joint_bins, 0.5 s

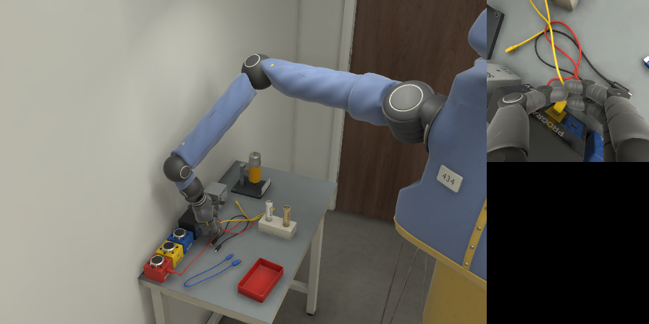R joints 55 86 -86 95 -83 -7 49, 362 -783 34, -39 -8 -92, 55 78 -31, 0, tips 0 -12 158, 15 3 160, -15 9 159. Torso joints 827. Base. Camera 1133 431 1243, -50 -67 -54, -79 61 -2

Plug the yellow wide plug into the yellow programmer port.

128 127 128 126 129 128 127 0 128 128 128 128 128 128 128 128 128 128 128 128 128
